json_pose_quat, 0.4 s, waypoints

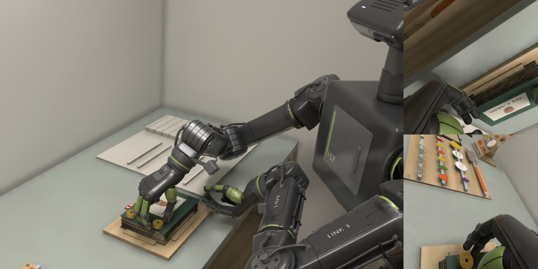R 494 -73 915, 1 4 -100, 95 30 2, 23, tips 13 27 125, 23 67 125, 6 63 123, -10 43 56, -22 42 51. L 359 -142 938, 82 -57 0, 6 10 99, 14, tips 15 -32 124, 24 -61 125, 6 -61 125, -10 -40 66, -22 -40 59. Base. Camera 568 738 1528, -18 -89 -42, -98 17 7
{"right": {"position": [0.494, -0.073, 0.915], "rotation": [0.009, -0.590, -0.807, -0.018], "gripper": 0.023, "thumb": [0.013, 0.027, 0.125], "index": [0.023, 0.067, 0.125], "middle": [0.006, 0.063, 0.123], "ring": [-0.010, 0.043, 0.056], "little": [-0.022, 0.042, 0.051]}, "left": {"position": [0.359, -0.142, 0.938], "rotation": [0.644, 0.605, 0.364, 0.294], "gripper": 0.014, "thumb": [0.015, -0.032, 0.124], "index": [0.024, -0.061, 0.125], "middle": [0.006, -0.061, 0.125], "ring": [-0.010, -0.040, 0.066], "little": [-0.022, -0.040, 0.059]}, "base": [0.000, 0.000, 0.000]}

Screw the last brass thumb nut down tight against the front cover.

{"right": {"position": [0.494, -0.075, 0.915], "rotation": [0.003, -0.227, -0.974, -0.020], "gripper": 0.020, "thumb": [0.014, 0.030, 0.124], "index": [0.023, 0.066, 0.125], "little": [-0.022, 0.041, 0.051]}, "left": {"position": [0.359, -0.143, 0.938], "middle": [0.006, -0.061, 0.124]}}
